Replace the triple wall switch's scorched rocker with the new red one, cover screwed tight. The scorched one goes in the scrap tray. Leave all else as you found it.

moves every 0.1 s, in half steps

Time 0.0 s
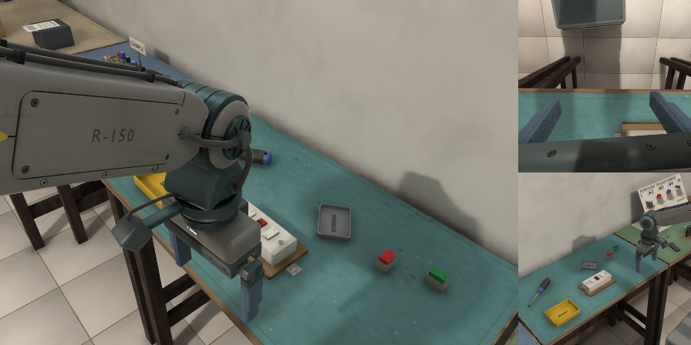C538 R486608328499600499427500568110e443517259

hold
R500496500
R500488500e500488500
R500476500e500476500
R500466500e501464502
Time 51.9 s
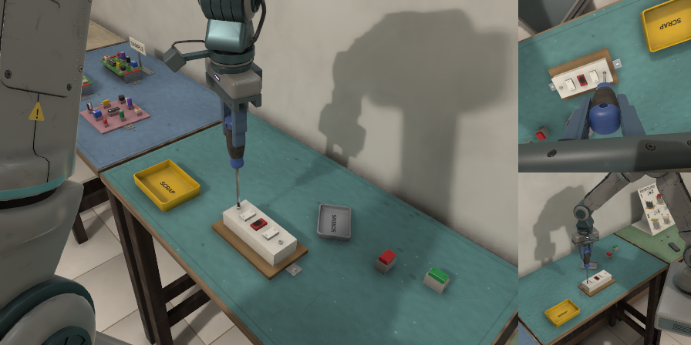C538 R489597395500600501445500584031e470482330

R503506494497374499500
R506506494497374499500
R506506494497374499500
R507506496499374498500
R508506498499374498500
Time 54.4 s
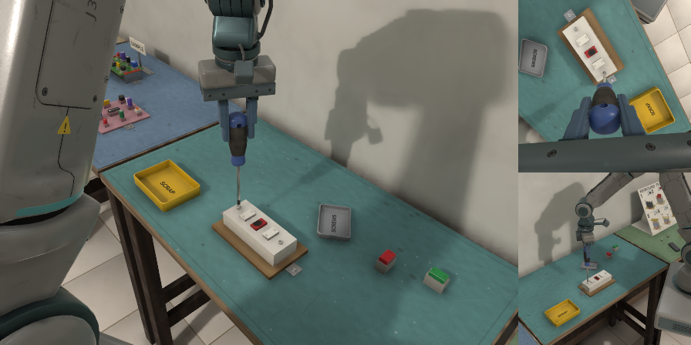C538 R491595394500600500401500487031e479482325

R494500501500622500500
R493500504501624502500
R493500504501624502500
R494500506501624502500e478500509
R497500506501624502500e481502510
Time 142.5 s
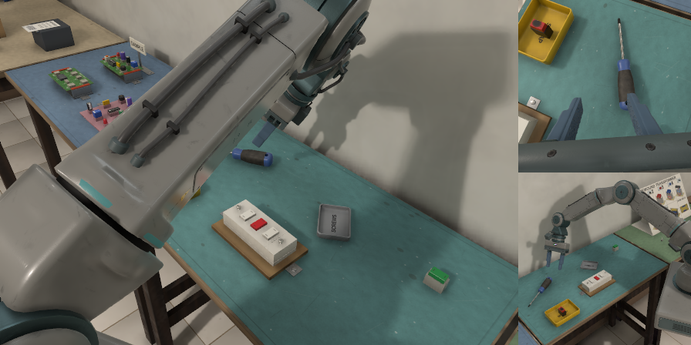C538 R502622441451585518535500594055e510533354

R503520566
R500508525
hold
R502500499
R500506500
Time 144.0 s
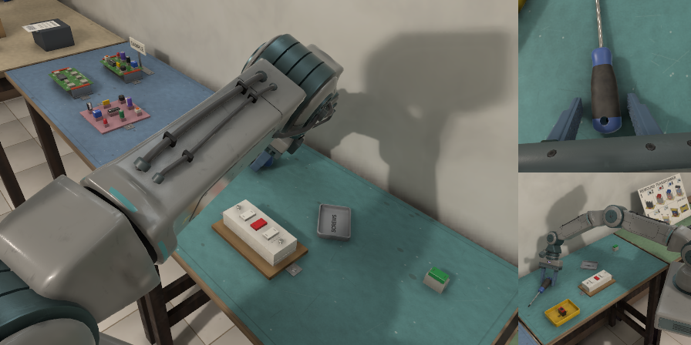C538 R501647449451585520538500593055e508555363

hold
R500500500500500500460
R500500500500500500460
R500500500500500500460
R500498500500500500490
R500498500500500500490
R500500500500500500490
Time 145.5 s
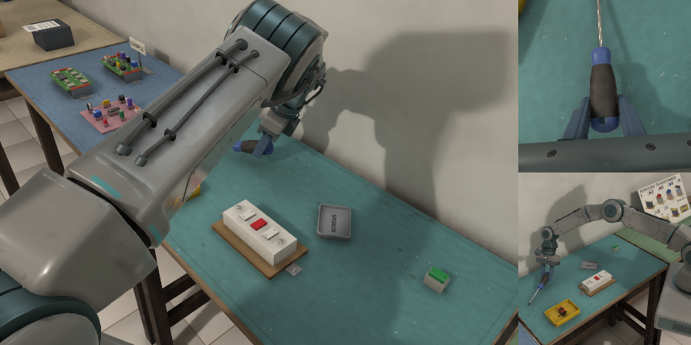C538 R501636449469594512537500593032e503545364

R512402505478492441500e400424530
R519408510479488439500e401452532
R517414511479484439500
R510424511481482438500
R504432512484482436500
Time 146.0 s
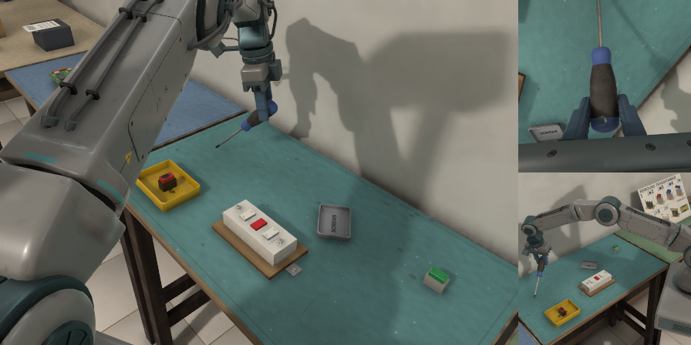C538 R505615451522597494524500597032e478533371

R496440509486482435500
R485448506489480436500
R470464502489480436500
R457476500490482435500
R441490500493486436500
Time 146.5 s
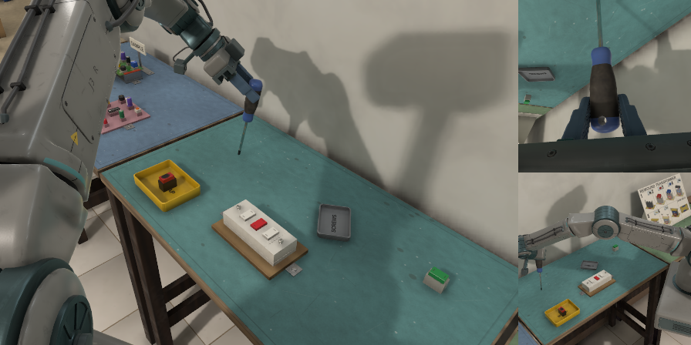C538 R499604452572569494508500600032e452532374

R434502499495492439500
R453510500496496459500
R478516501500498482500
hold
R501508497500500500500
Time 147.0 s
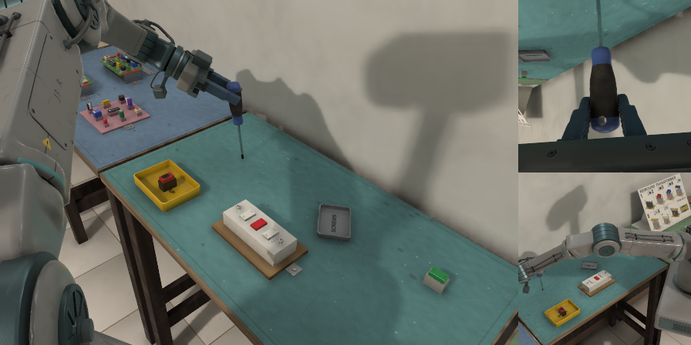C538 R490606452587549496505500600032e436540375

hold
hold
R504508500500500500507
R504508500500500504500
R504510500500500518500
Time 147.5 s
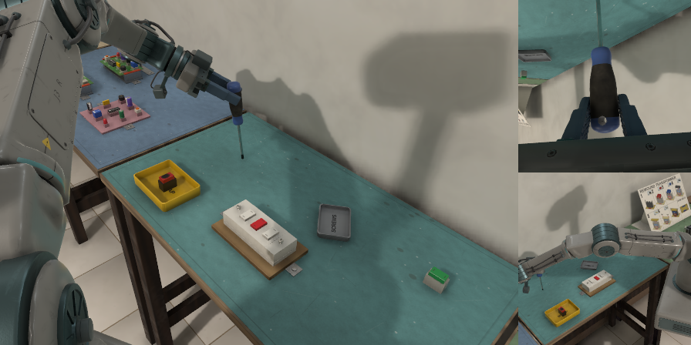C538 R490606452587550496505500600033e436540375

R502512499502500533500
R501512497501500540500
R499514498500500543500
R497514499499500546500
R497512499499500546500
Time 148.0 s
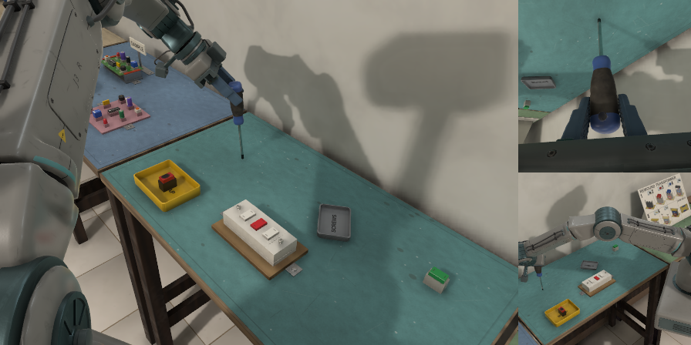C538 R490607452565576497505499600033e447530373

R499512498500500543500e568472491
R499512498500500543500e570478490
R498512496499500546500
R499512498499500546500
R497510499501500545500
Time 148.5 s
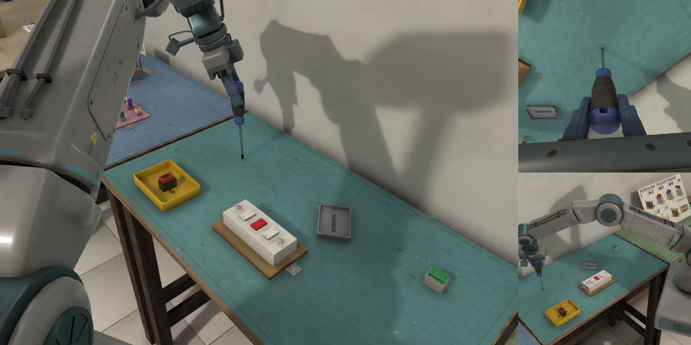C538 R490608452533594499505500600032e462524370

R496510497500498543500
R497510499500500543500
R497510499502500542500
R499508498502500529500
R499508498
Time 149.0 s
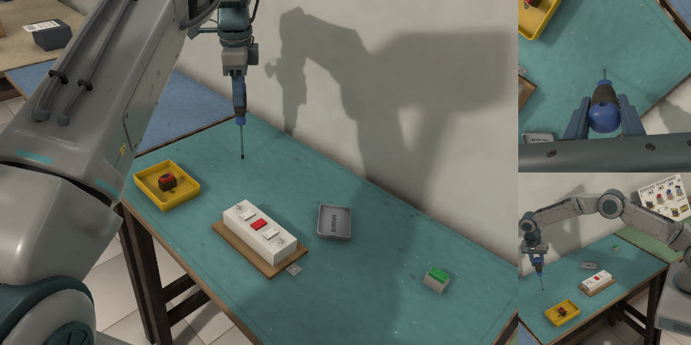C538 R490608452505600501505499600032e476525368

R496508500
R496508500499500503507
R500506500499500503490
R500496500
R497484499499492503500
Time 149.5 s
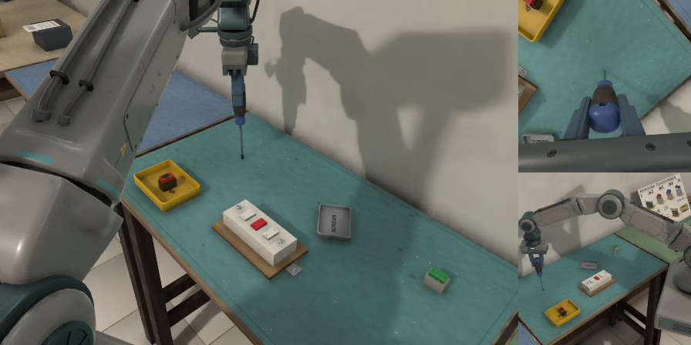C538 R489608452504600500505500600031e476525368

R499462498498456501500
R504448495500416500500
R503444494500394500500
R503448489498390501500
R503454485498390501500
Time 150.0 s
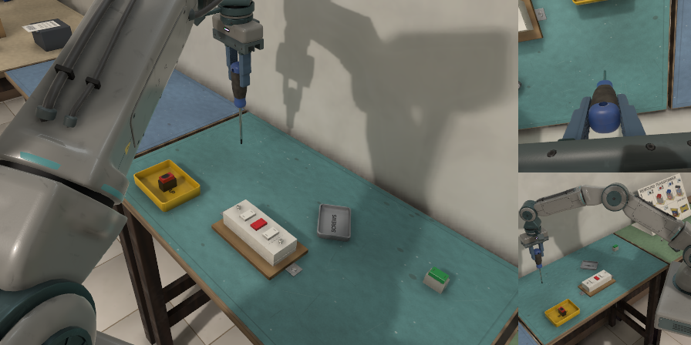C538 R490595451502600502432500573031e480520364

R507464476498390501500e534474471
R508472464500390500500e538466462
R509480452500390500500e540460456
R508488442497388499500e540458452
R509494436497388499500e541462449
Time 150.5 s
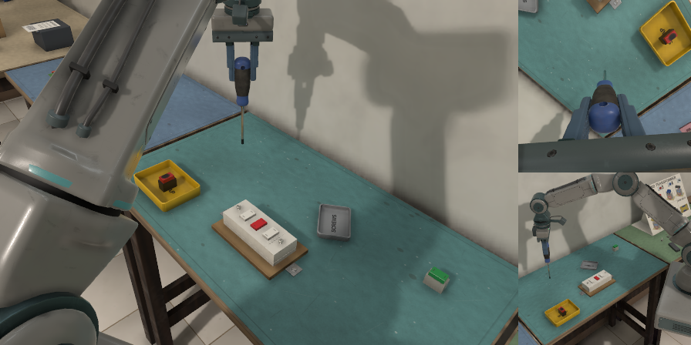C538 R492590439500600502402500482031e490510354

R507500433499390498500e542466446
R506500431499390498500
R506498431499390498500
R507500433497390499500
R506500431497390499500
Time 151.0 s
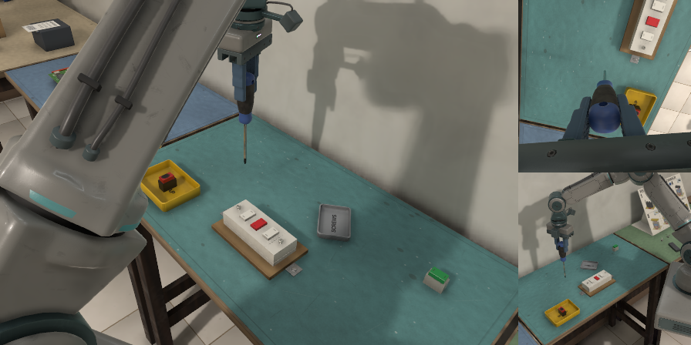C538 R494590421499600500461500408031e500502340

R506500431499390498500e541484444
R504502430499390498500e543490444
R504508430499390498500e543494444
R505514432499390498500
R505516436500396500500
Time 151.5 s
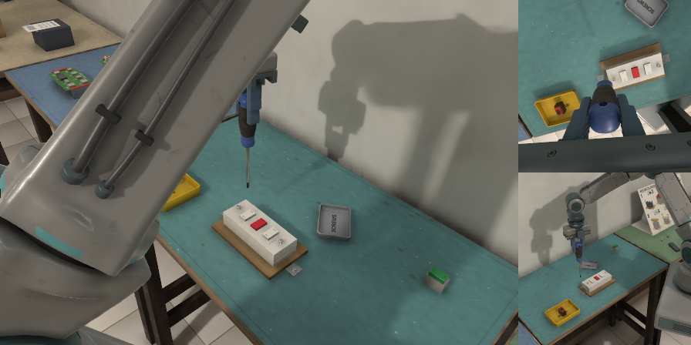C538 R495592403500600500556500417031e510499325

R504512460500434500500
R501504486500474500500
hold
hold
R482506487
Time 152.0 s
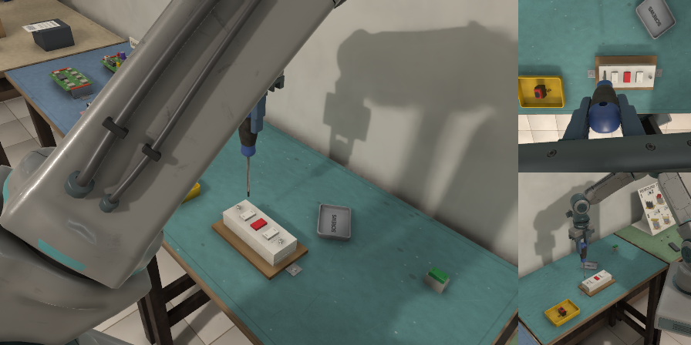C538 R495593400500600500572500430031e513500321

R465512478
R471512484
R490508494
R502504499498500501500
hold
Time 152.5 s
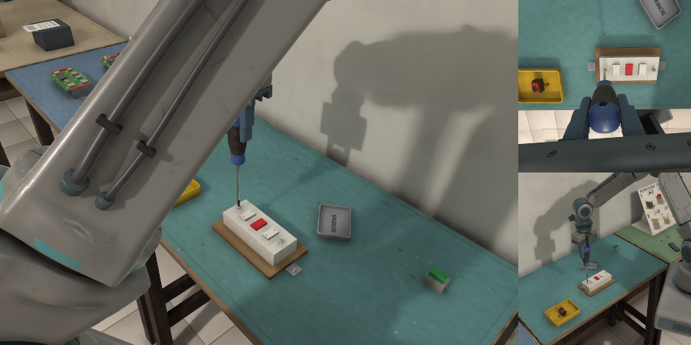C538 R491595397500600500572500430031e512498320

hold
hold
R500508500
R500516500
R498514501
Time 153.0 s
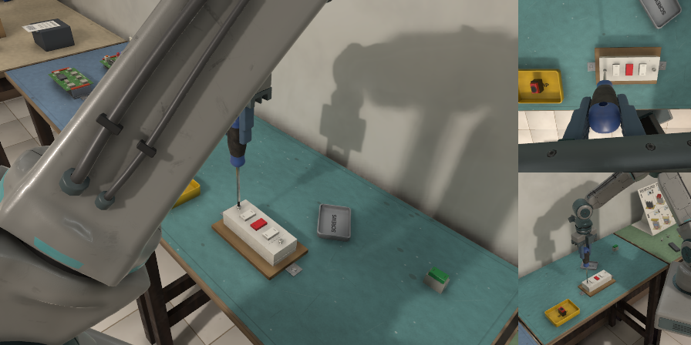C538 R490596397500600500572500430031e512499321

hold
hold
hold
R502508499501548502500
R502506499501596502500
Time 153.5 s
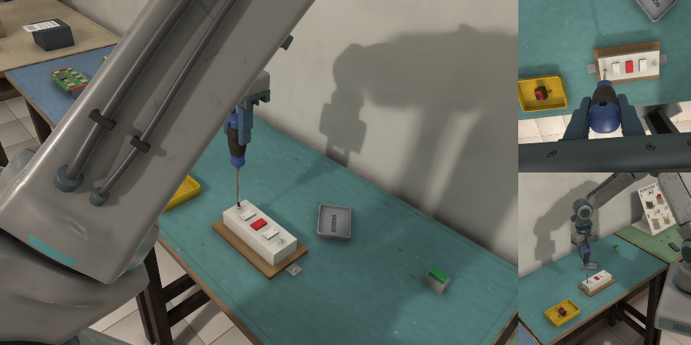C538 R491596397500600500555500416031e511498321

R500504500500618500500e461472507
R500504500500618500500
R500504500500620500500
R502504499500620500500
R500504500500620500500
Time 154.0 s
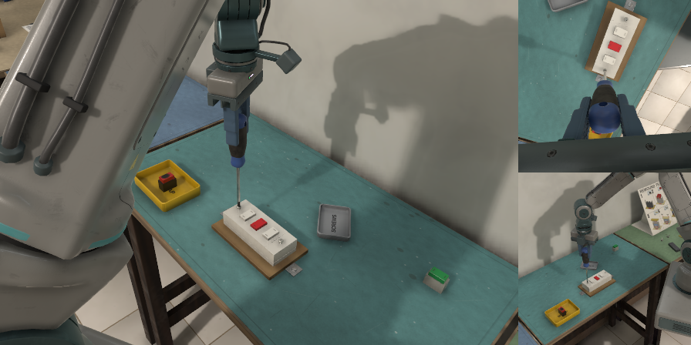C538 R491597397500600500453500412031e499490323

R500504500500620500500
R499504498500620500500
R499504498500620500500e466488509
R499504498501620502500
R500504500499620503500
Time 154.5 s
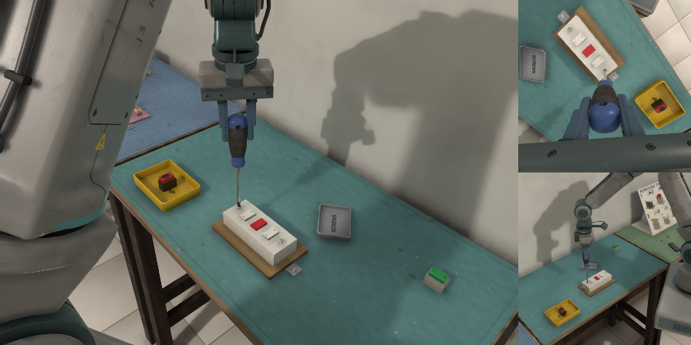C538 R491597396500600500400500499031e489486325

R499504498499620503500
R497504499500620500500
R497504499501620502500
R497504499501620502500
R498504501499620503500
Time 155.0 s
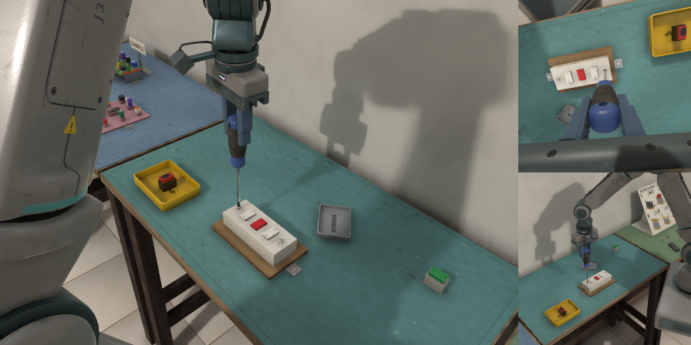C538 R491597396501600500451500587031e480484328

R496504502501620502500e476500510
R498504501501620502500
R498504501501620502500
R498504501501620502500
R496504502501620502500
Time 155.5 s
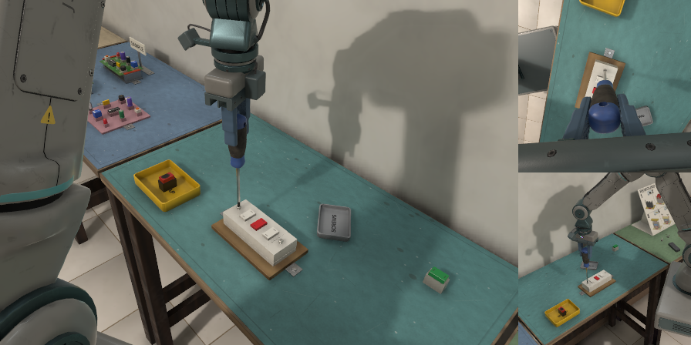C538 R490597396500600499554500584031e472483330

R498504501501620502500
R498502501501612502500
R498492501501572502500
R498484501500520500500
R498484501500456500500
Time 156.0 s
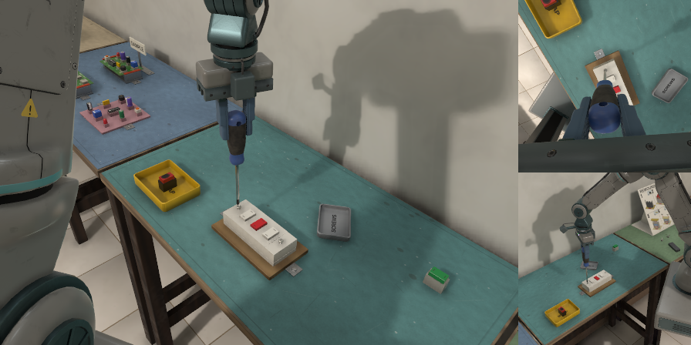C538 R490595397500600499591500541031e467483331

R502492499500406500500e527498488
R502500499500382500500
R501500497500376500500
R499500498500376500500
R500500500500376500500
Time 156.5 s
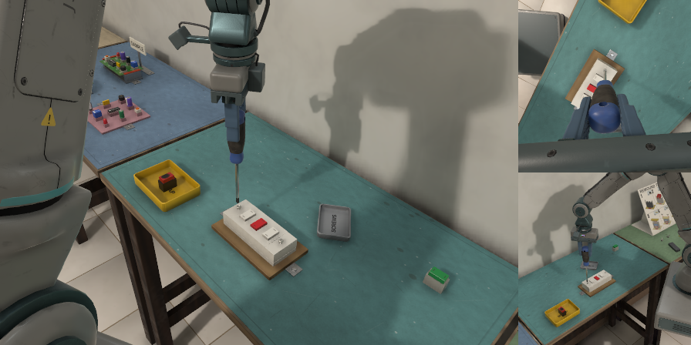C538 R490594396500600500509500600031e473482328

R502502499500376500500
R502500499499376498500
R500500500499376498500e535506493
R501500502499376498500
R503500501500378500500
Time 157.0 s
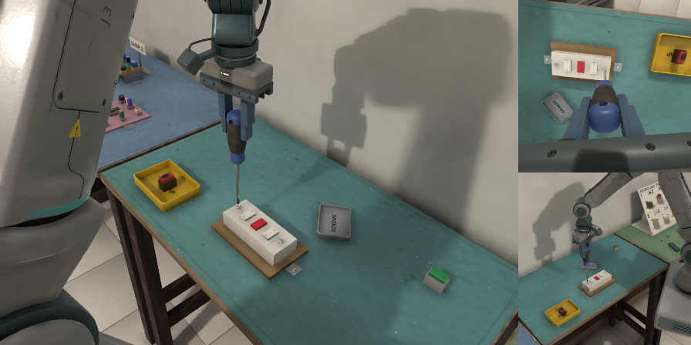C538 R491595397500600500414500551031e481484326

R500500500498376501500
R500500500500376500500
R500502500500376500500
R502502499499376498500e541514492
R501500502499376498500
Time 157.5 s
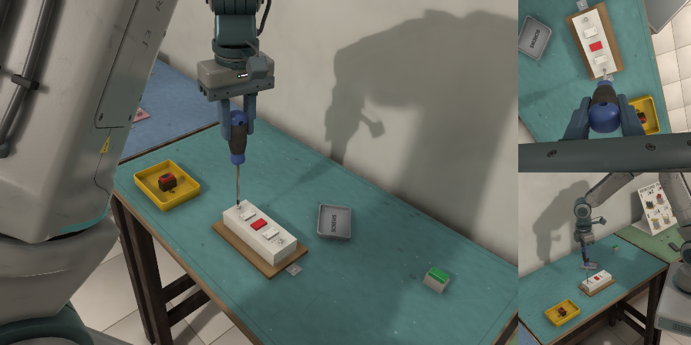C538 R491595397500600499416500445031e490486324

R501500502500376500500
R498500501500376500500
R499500498500378500500
R498500501500378500500e550526492
R500500500500376500500
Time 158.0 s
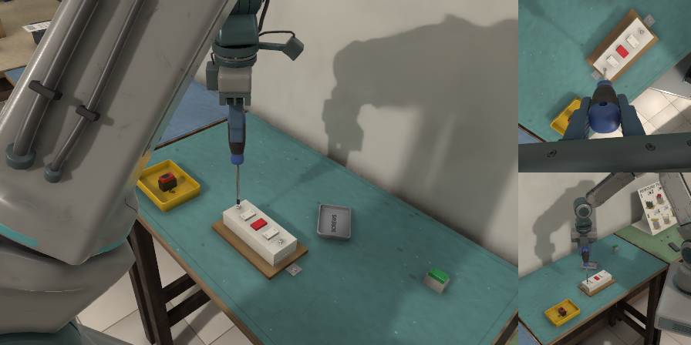C538 R490595397500600500512500401031e502491322

R500502500500384500500
R500500500500426500500
R498500501500470500500
hold
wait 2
R501502497
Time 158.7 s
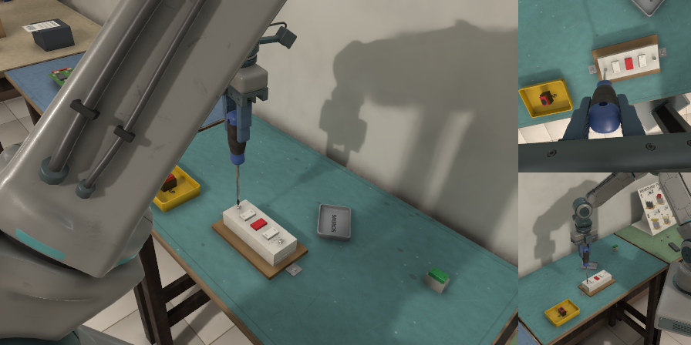C538 R490595397500600500554500416031e508495321

R501508497
R502512499
R500508500
hold
hold
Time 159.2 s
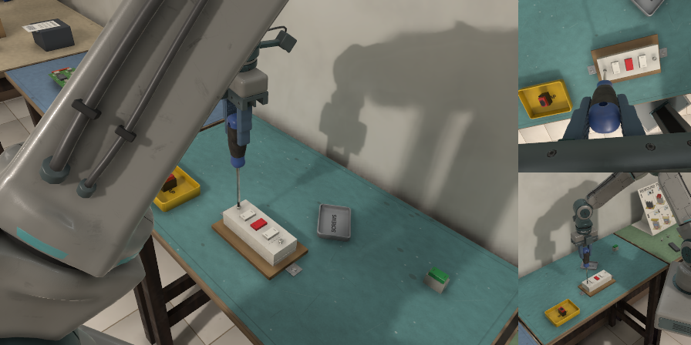C538 R491597397500600500554500416031e508496321

R500504500500550500500
R500506500500600500500
R500506500500622500500
R500506500500624500500e458480511
R502506499498626501500
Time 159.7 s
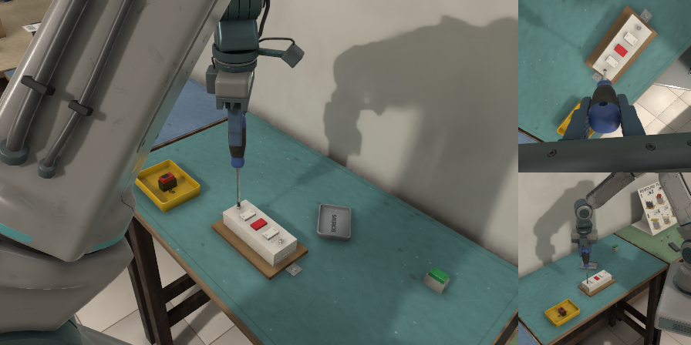C538 R491597397500600500480500402031e500491323

R502506499498626501500
R499506498500626500500
R499506498500626500500
R499506498498626501500
R500506500498626501500
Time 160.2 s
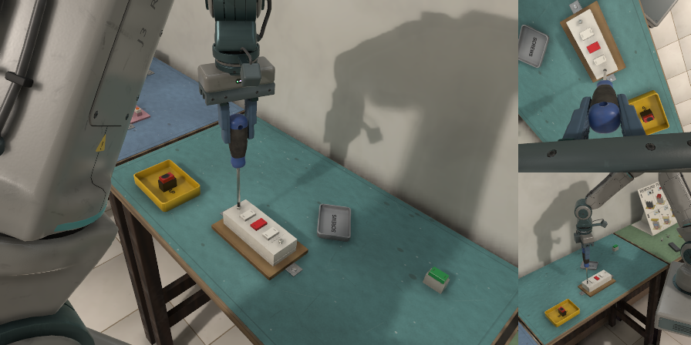C538 R491597396500600500403500476031e489486325

R499506498498626501500
R499506498500624500500e472494510
R497506499501624502500
R497506499501626502500
R497506499499626503500
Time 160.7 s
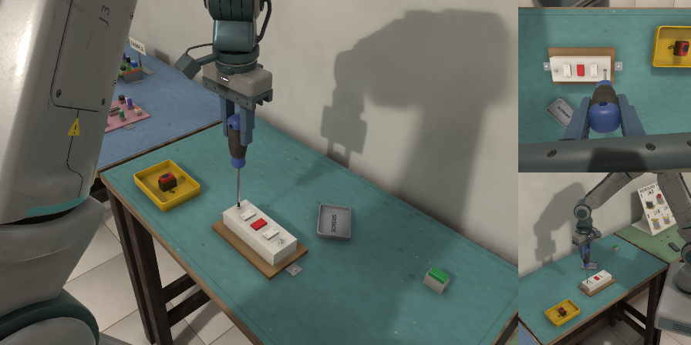C538 R491597396500600500436500577031e480484328

R498506501499626503500
R498506501499626503500
R496506502501626502500
R496506500500626500500
R496506502500626500500e476502510
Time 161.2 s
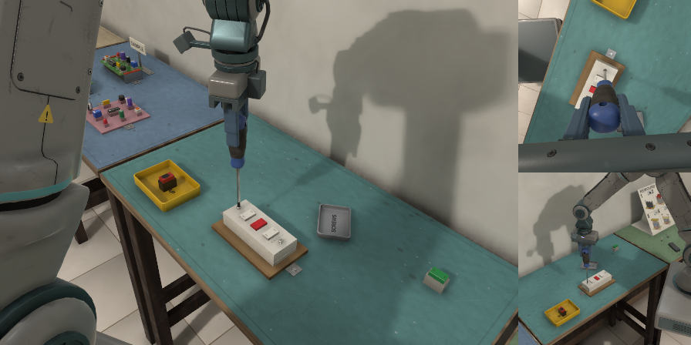C538 R490597396500600500541500591031e471483330

R498506501501624502500
R500504500501616502500
R498496501501576502500
R498486501500524500500
R500484500500456500500
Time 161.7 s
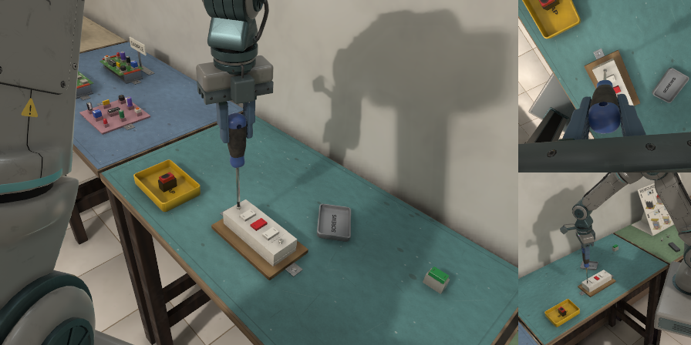C538 R490596396500600499593500537031e467483331

R502490499500406500500
R502500499500382500500
R500502500498378501500
R499500498498376501500
R500500500500376500500
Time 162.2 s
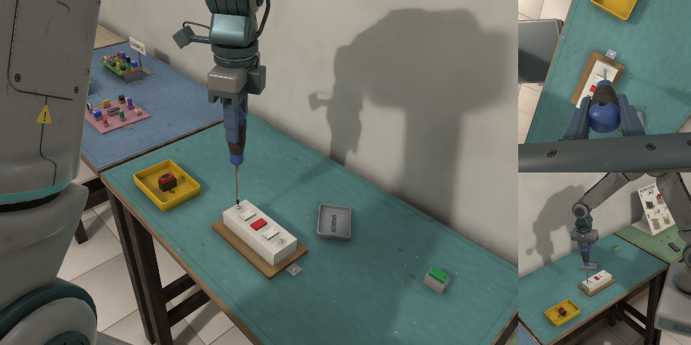C538 R490595396500600499520501598031e472483329

R502500499500376500500e533502489
R502500499500376500500
R502500499500376500500
R500500500500376500500
R500500500499376498500
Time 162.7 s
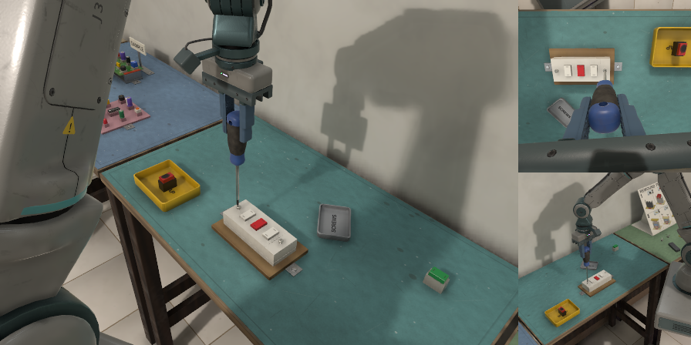C538 R491595396500600500421500561031e480484327

R501500502499376498500e536508492
R501500502500376500500
R503500501500376500500
R500502500500376500500
R498502501500376500500
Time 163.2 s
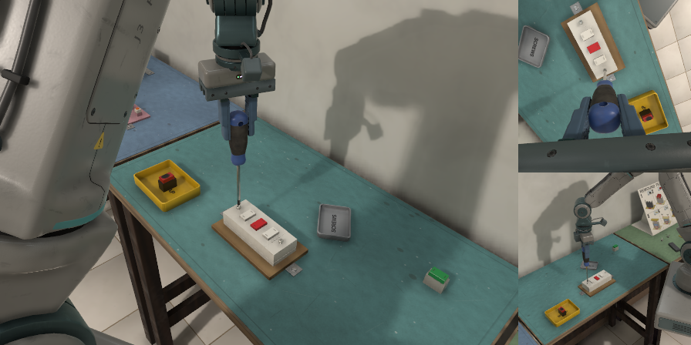C538 R491595396500600500411500455031e489486325

R500500500500378500500
R500500500500378500500e545518490
R500500500500376500500
R500500500500376500500
R500500500500376500500
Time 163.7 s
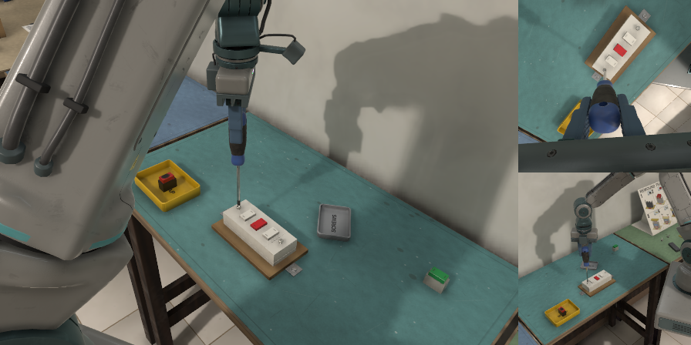C538 R491595397500600500501500400031e501491322

R497502499500384500500
R498500501502426499500
R500500500500472500500
R500500500500496500500
R500500500
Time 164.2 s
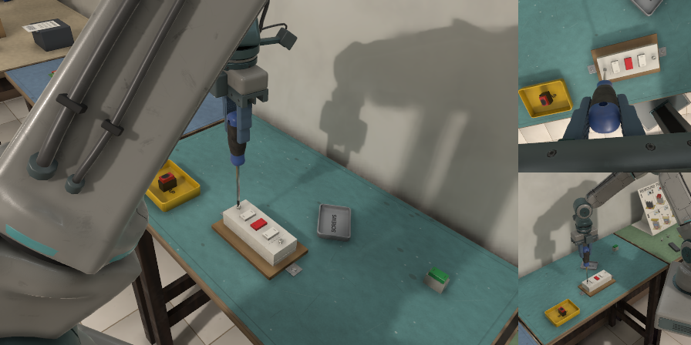C538 R491596397500600500554500416031e506494321

R500500500
R500506500
R500512500e507510505
R500510500
hold
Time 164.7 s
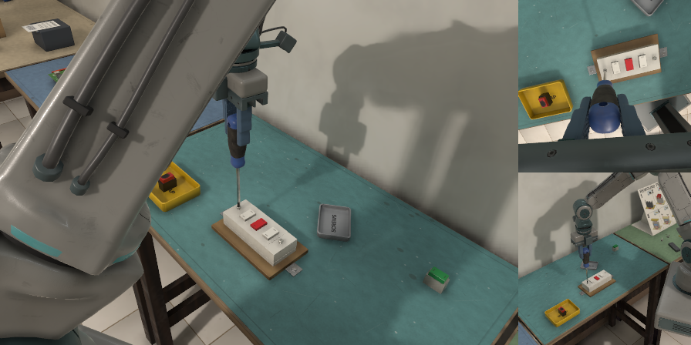C538 R491597397500600500554500416031e507495322

hold
R500506500500548500500
R500506500500598500500
R500506500500622500500
R500506500500626500500
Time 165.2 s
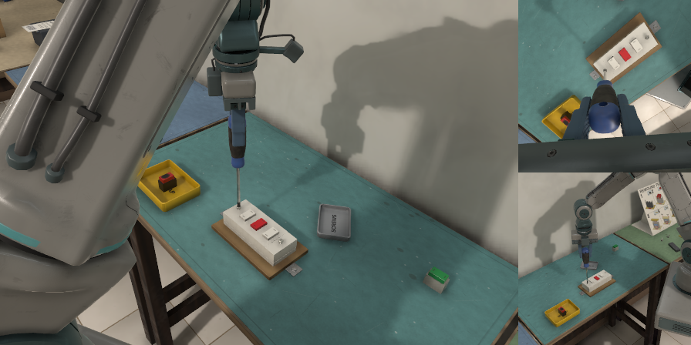C538 R491597397500600500502500400031e501491323

R502506499500626500500
R502506499500626500500e463484511
R499506498500626500500
R501506497500626500500
R499506498501626502500
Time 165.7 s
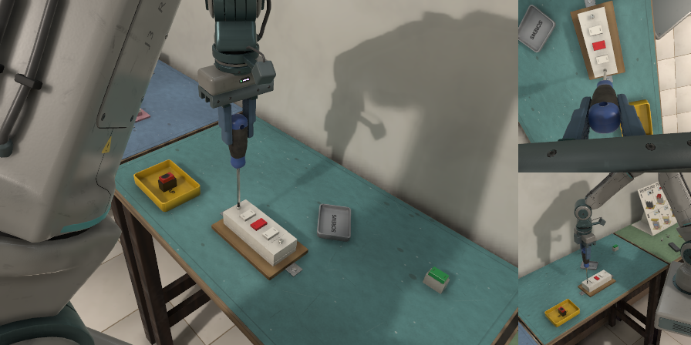C538 R491597396500600500411500455031e490486325

R499506498499626503500
R500506500499626503500
R498506501499626503500
R497506499500626500500
R497506499500626500500
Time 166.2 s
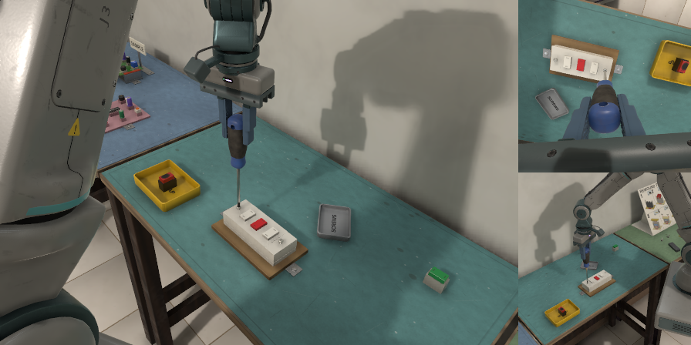C538 R491597396500600500420501561031e480484328

R497506499501626502500e476498510
R498506501501626502500
R498506501501626502500
R498506501501626502500
R498506501501626502500
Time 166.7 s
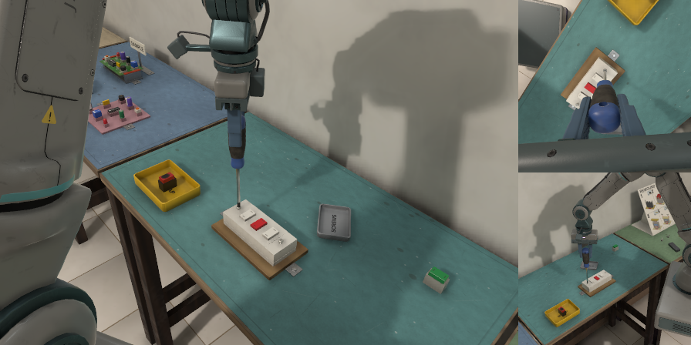C538 R490597396501600499520500598031e472483330

R498506501501626502500
R498506501501626502500
R498504501501618502500
R498494501501576502500
R498486501500522500500
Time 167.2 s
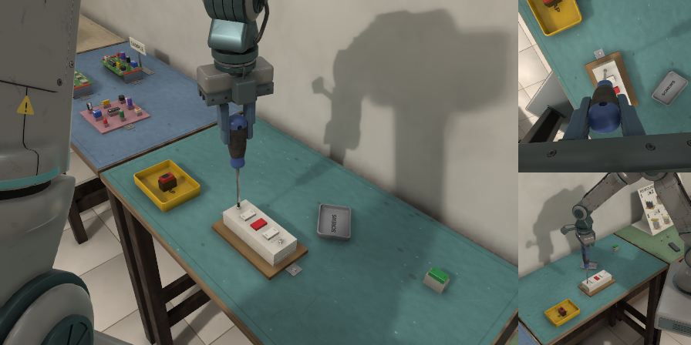C538 R490597396500600500593500538031e465483332

R500486500500456500500e516496487
R502492499500406500500
R504498498500382500500
R500500500500378500500
R500500500500376500500
